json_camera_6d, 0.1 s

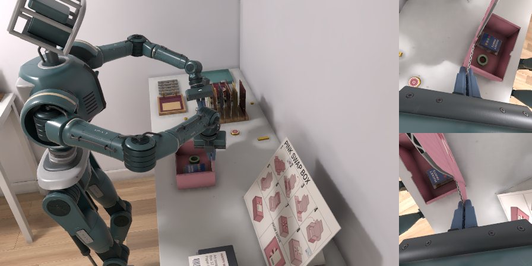R 45 86 1380, 9 65 75, 99 2 -13, 2. L 19 -78 1629, 22 98 3, -95 22 -22, 2. Base. Camera 1027, -6 -83 -56
{"right": {"position": [0.045, 0.086, 1.380], "rotation": [0.100, -0.758, 0.645, 0.991, 0.016, -0.135], "gripper": 0.002}, "left": {"position": [0.019, -0.078, 1.629], "rotation": [0.218, -0.015, -0.976, -0.952, 0.217, -0.216], "gripper": 0.002}, "base": [0.000, 0.000, 0.000]}

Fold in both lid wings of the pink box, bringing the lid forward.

{"right": {"position": [0.037, 0.085, 1.382], "rotation": [0.258, -0.747, 0.613, 0.957, 0.109, -0.269], "gripper": 0.001}, "left": {"position": [0.012, -0.074, 1.627], "rotation": [0.346, -0.048, -0.937, -0.892, 0.293, -0.344], "gripper": 0.000}, "base": [0.000, 0.000, 0.000]}
